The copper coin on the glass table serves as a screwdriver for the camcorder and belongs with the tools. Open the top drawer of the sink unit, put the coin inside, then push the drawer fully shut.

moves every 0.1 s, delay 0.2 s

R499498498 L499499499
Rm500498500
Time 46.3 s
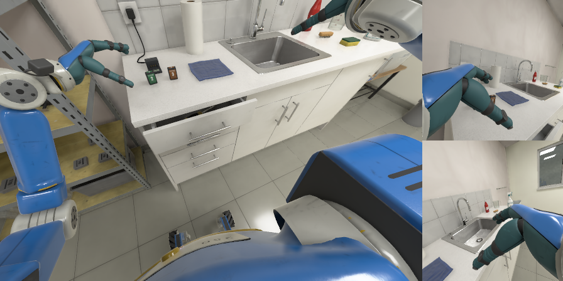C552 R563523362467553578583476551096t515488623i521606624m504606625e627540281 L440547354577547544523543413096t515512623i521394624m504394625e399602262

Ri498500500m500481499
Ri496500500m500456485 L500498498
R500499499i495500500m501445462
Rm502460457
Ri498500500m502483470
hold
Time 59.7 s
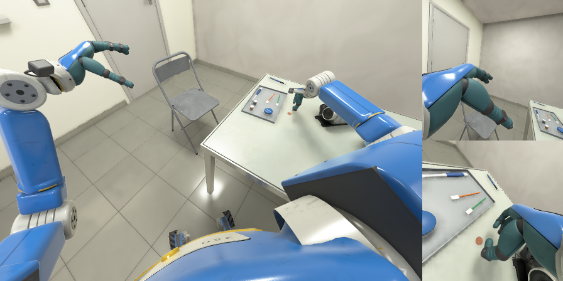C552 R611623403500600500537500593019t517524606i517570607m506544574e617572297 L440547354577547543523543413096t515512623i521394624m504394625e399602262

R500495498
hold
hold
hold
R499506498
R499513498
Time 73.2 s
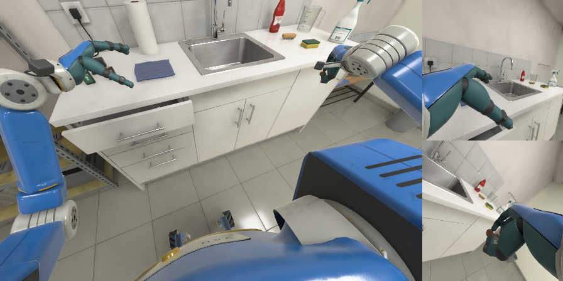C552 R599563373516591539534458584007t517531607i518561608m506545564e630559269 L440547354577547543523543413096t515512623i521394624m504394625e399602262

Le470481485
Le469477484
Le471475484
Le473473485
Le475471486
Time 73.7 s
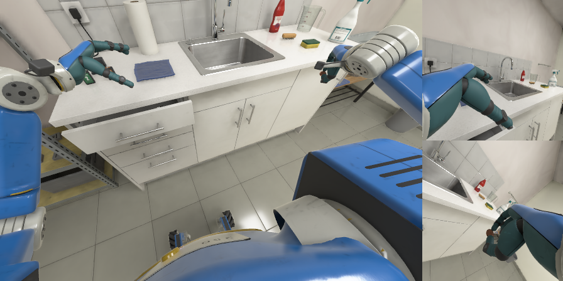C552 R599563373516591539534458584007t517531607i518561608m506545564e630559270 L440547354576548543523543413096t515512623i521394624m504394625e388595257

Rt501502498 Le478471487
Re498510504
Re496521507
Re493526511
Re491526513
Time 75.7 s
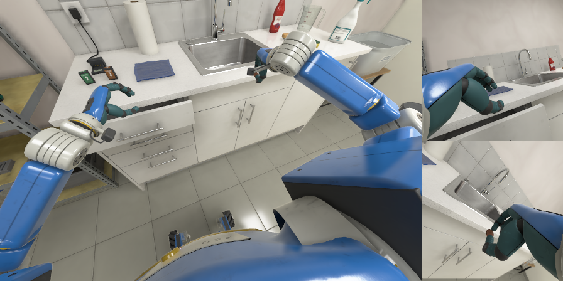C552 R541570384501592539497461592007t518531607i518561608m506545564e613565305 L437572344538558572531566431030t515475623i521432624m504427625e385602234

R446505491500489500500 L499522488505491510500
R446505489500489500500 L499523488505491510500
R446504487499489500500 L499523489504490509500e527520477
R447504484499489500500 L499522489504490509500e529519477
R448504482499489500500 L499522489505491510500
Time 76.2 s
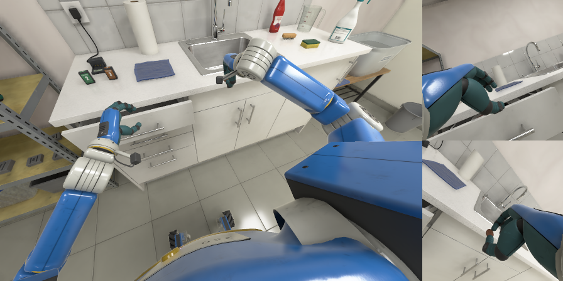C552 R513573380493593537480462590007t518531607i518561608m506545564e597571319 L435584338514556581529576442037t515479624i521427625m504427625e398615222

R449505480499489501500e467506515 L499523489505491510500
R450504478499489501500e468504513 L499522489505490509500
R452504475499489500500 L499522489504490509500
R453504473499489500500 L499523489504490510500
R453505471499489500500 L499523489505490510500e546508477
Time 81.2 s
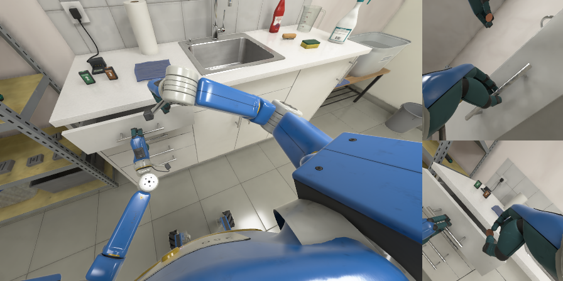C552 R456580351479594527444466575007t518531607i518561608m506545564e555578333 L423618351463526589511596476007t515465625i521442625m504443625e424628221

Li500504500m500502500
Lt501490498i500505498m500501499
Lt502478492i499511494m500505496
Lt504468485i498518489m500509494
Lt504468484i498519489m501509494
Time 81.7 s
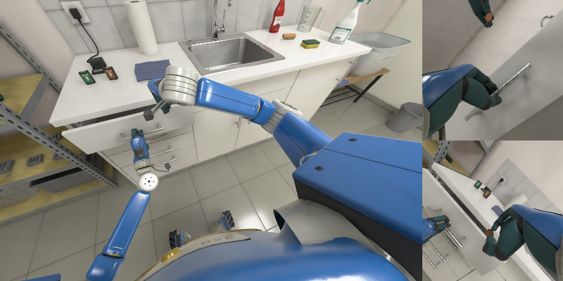C552 R456580351479594527444466575007t518531607i518561608m506545564e555578333 L423618351463526589511596476001t515464624i521448625m504447625e424628221

Lm501508496
R501498498 L501496498t504471486i498517491m501506497
hold
hold
L503496493
L506496486
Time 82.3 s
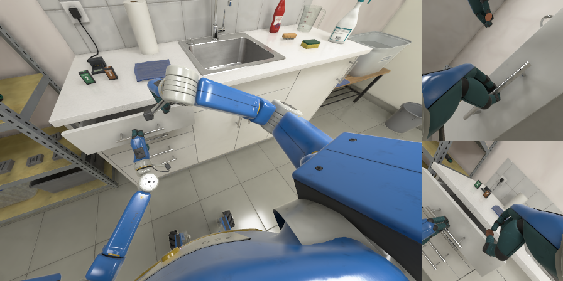C552 R456580351479594527444466575007t518531607i518561608m506545564e555578333 L423619351463526589511596476000t515460623i521450623m505451623e424628221

L510496477e505502480
L513496469e506501473
L516496462e507499466
L518496457e506496462
L520496453e506494459
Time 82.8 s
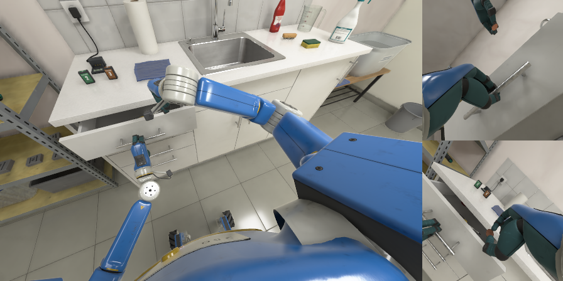C552 R456580351479594527444466575007t518531607i518561608m506545564e555578333 L427619341463527589511596476000t515460623i521450623m505451623e426628213

L520496452e505492459
L520496453e504490460
L520496453e503487462
L520496454e502485463
L520496455e501484465
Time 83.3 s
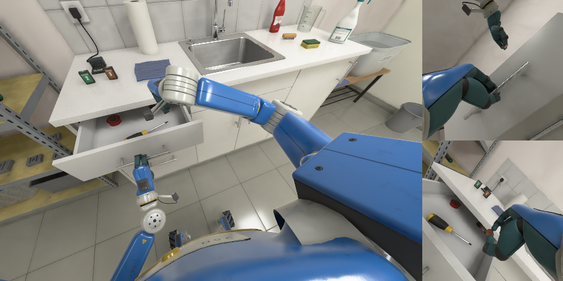C552 R456580351479594527444466575007t518531607i518561608m506545564e555578333 L436619318463527589511596476000t515461623i521450623m505451623e429625192

L518496459e501485470
L515496465e500486475
L512496473t504470484e499489482
L509496481e494492490
L505496490e494496497
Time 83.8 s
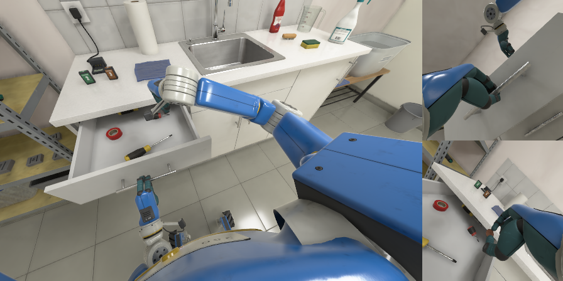C552 R456580351480594527444466575007t518531607i518561608m506545564e555578333 L445619297463526589511596476000t515461623i521451623m505451623e429617175

Li499516492e497499500
hold
hold
hold
R495505500498500499500
R488513501496500497500
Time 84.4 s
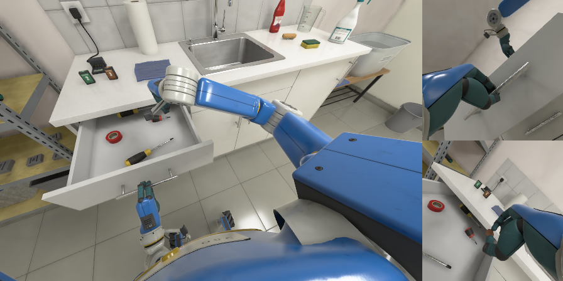C552 R456580351480594527444466575007t518531607i518561608m506545564e555578333 L446619294463526589511597476000t515461623i519451623m505451623e427615173

R482519502494500495500
R479523503493500494500
R476528504491500494500
R474532505490500493500
R475536504491500493500 Lt505469484m499504498
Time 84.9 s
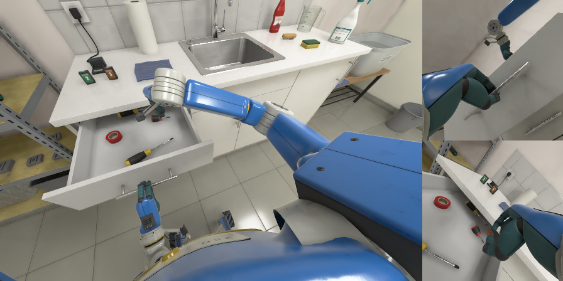C552 R449588352486597519442476578007t518531607i518561608m506545564e548579333 L446619294463526589511597476000t515461623i519451623m505451623e427615173

R479539503493500494500
R486541501494500496500e486509493
R493541500496500498500e494512493
R498538500498500499500e499514493
R501534499498500499500
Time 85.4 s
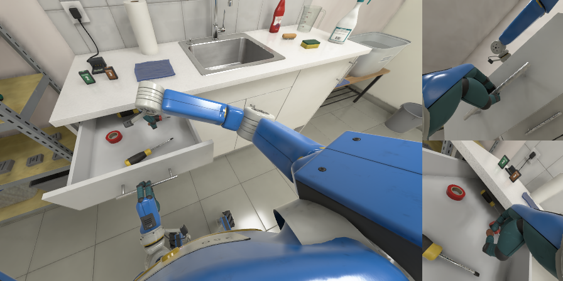C552 R438609354498600504440495580007t518531607i518561608m506545564e535582330 L447619294463526589511597476000t515461623i519451623m504451623e427615173

R502527499
R501521499499500500500
R501515499
R501509499500500500500
R501504499
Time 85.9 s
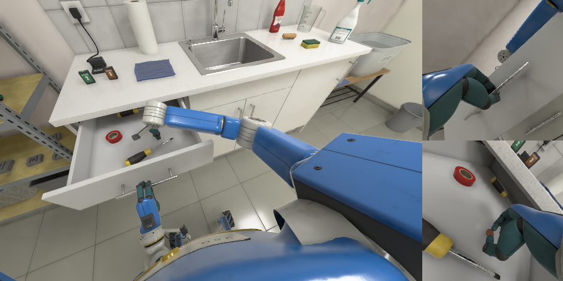C552 R437626354500600500440499580007t518531607i518561608m506545564e535589326 L446618294463526589511597476000t515461623i519451623m504451623e427615173

hold
hold
R501499499t499501500i500497499
Rt500500501i500499500
Rt500498500i500502500
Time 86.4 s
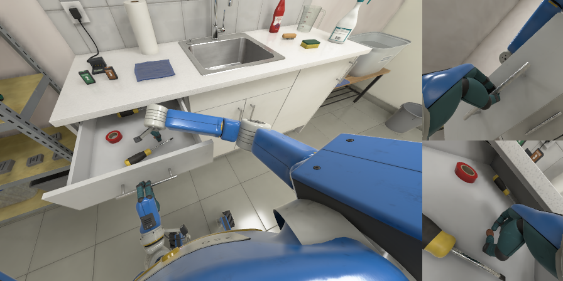C552 R437629355499600500440499580007t518531607i518561608m506545564e535590326 L446619294463526589510597476000t515461623i519451623m504451623e427615173

Rt500495501i500505500
Rt499490500i499511500m500499502
Ri498511500m500499505
Rt499491500i498509499m500499507 Lt504469484i500516492m501503499
Ri499506500m500500506
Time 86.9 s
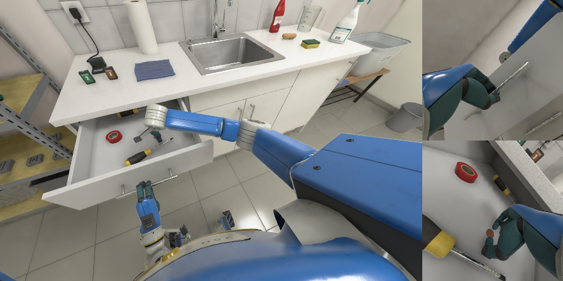C552 R437629355500600500440500580017t517524607i518568608m506544565e535590326 L446618294463526589511597476000t515461623i519451623m504451623e427615173

R501497499t499493499i499507500m500500505
R501488499i499504500 Li499514493m500504498
R501477499501500501500t500499499
R502463499502500501500t500504499i500496500m500500499
R502453498503500502500t501506499i501494499m500500497 Li501516492m501503498
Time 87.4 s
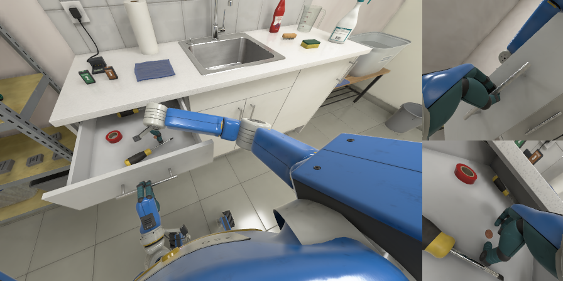C552 R437626355500600500440500580030t516516607i516578607m506543574e535589326 L446618294463526589511597476000t514461623i519450623m504451623e427615173

R502446497504500502500t500501500i500500501m500500501e500478511 Li501517491
R504445495505501503500t500502500i500499500m500500501e501478511
R510445492508502506500t500499501i500500501m500500502e508484509 L499496503i499515493m500504498
R517450487511503508500t500501500i500497499m500500499e515491507 L497496509i498513493
R522456484513503509500t500499500i500499500m500500501 L495496516
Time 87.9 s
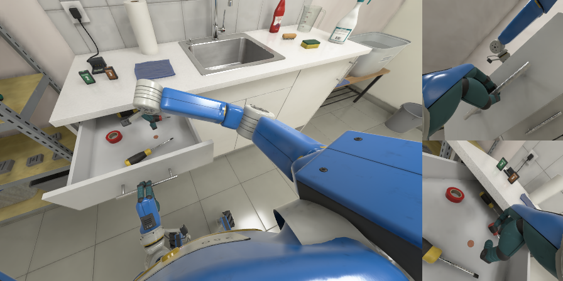C552 R438602354495600507441491580024t516520606i516575607m506543574e535581330 L446619294463526589511597476000t515461623i521451623m505451623e427615173

R523464484513503509500 L492497521i497512494m500503498
R520474486511503508500i500501501m500500501 L490497527500501501500t503468483i495510495
R516480489509503506500 L488497532e501512524
R509489493 L486496537t503469484i496512494
R504495497 L484495539t504470484i500516492
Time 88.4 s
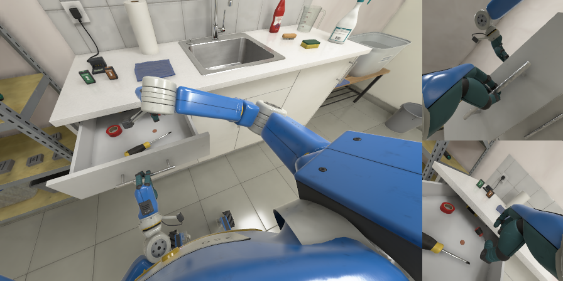C552 R447583348481594529449465579024t516520606i516574608m506543574e544578333 L442619305463525589510597477000t515460622i521450623m504452623e426619180

R501498499500500500500 L483495540m501505497
L483495540
L483495540
L483495539
L484495539
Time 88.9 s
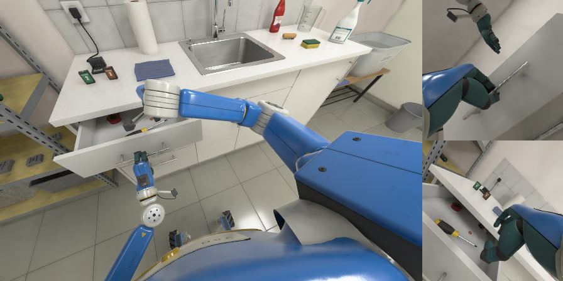C552 R448581347480593531450463578024t516520606i517574608m506543574e545578333 L433619326463525589510597477000t514460622i519451623m504452622e426625197

L483495539e499504536
L483495539
L483495539
L483495539
L484495538
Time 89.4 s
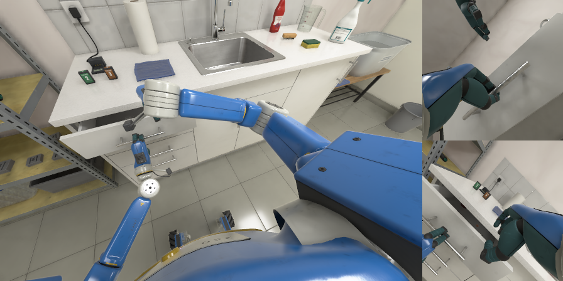C552 R448582347480593531450463578024t516520606i517574608m506543574e545578332 L424619348463525589510597477000t514460622i519451623m504452622e424628216

L485495535
L486495531
L489495525
L491495519
L494495512
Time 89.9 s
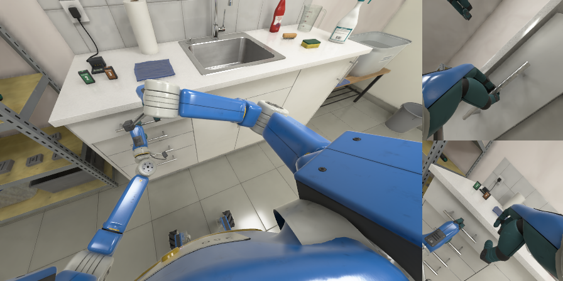C552 R448582346480593531450463578024t516520606i517574608m506543574e545578332 L416619367463525589510597477000t514460622i519451623m504452622e420625235

L496495507
L498495503t506471486i500517491m500505497
Lt506471486
Lm501505497
Lt506470485
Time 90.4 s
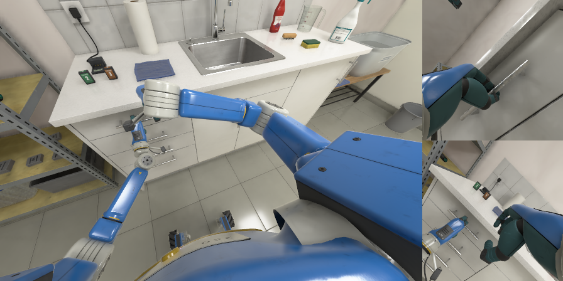C552 R448581347480593531450463578024t516520606i517574608m506543574e545578333 L414619373463525589510597477000t513459622i520453623m504453622e418623242

Lm501505497
hold
R502498498 Li499516491
Lt505473487i499514493m500504498
Lt504480492i500509496m500502500
Lt503488495i500504498m500499501
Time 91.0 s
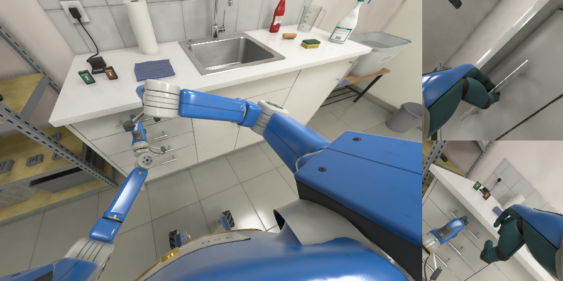C552 R448581346480593531450463578024t516520606i517574608m506543574e545578332 L414619373463525589510597477000t513459622i520453623m504453622e418622242

Lt502496499i500498501m500497502
Lt503485493i498505497m500501499
Lt502487495i499503498m500498500
L501498498t501503500i501489502m500489502
Lt501523502i500473503m498471503
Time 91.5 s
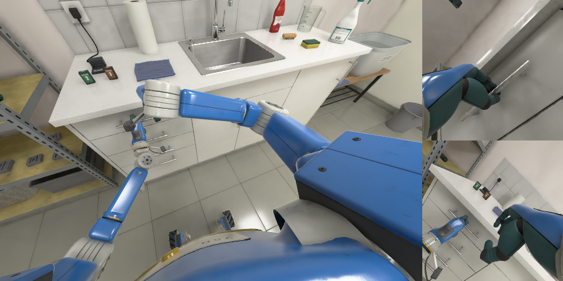C552 R449581346480593531450463578024t516520606i517574608m506543574e545578333 L414618373463525589510597477000t514461623i522452624m504452623e418622242

L502498496t501529502i501466502m500469502
L502501495t501524501i499477500m501479500
L502502495t500511500i499489499m502490499
L503501493
L505500488
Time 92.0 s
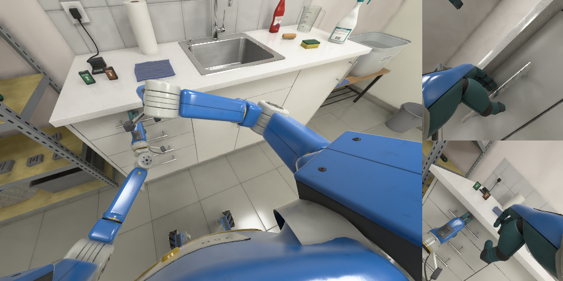C552 R448581347480593531450463578024t516520606i517574608m506543574e545578333 L414617372463525589510597477051t515487624i522420626m503420626e418623242

L508499480
L512498473499500500500e509509474
L515497466498500499500
L516495462496500498500
L516493462494500497500
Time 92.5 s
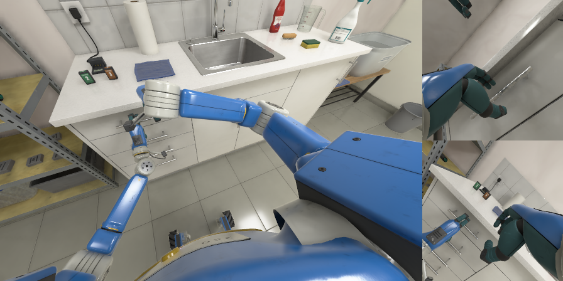C552 R448581347480593531450463578024t516520606i517574608m506543574e545578333 L417618365463526589510596476057t515490624i521418625m504417625e420625234

L516491462491500496500
L514489466491500497500e525504466
L511490473493500497500e513501476
L508494483495500498500
L504497492
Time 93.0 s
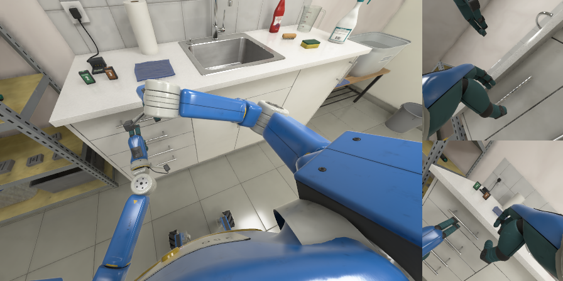C552 R448581347480593531450463578024t516520606i517574608m506543574e545578333 L425615345465539585515592464057t515490624i521418625m504417625e432630214

hold
hold
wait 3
L500498500
hold
hold
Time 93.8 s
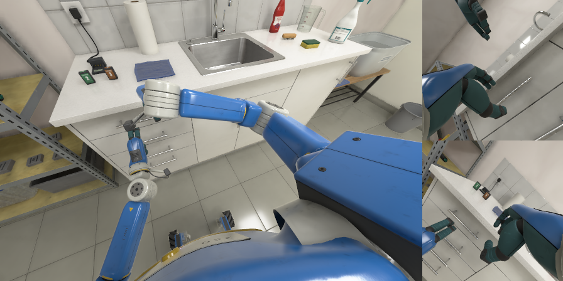C552 R448581347480593531450463578024t516520606i517574608m506543574e545578333 L427614341466544583517590460057t515490624i521418625m504417625e433629210

L500499499
hold
hold
hold
hold
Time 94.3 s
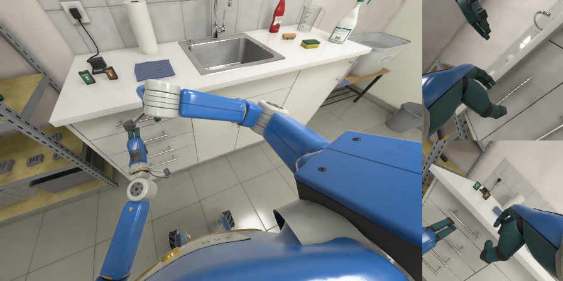C552 R448581347480593531450463578024t516520606i517574608m506543574e545578333 L427614341466544583517590460057t515490624i521418625m504417625e433629210

hold
hold
hold
hold
hold
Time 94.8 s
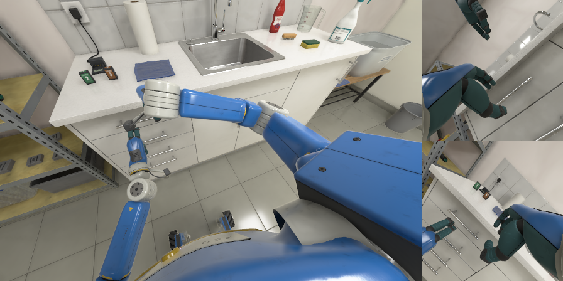C552 R448581347480593531450463578024t516520606i517574608m506543574e545578333 L427614341466544583517590460057t515490624i521418625m504417625e433629210

done
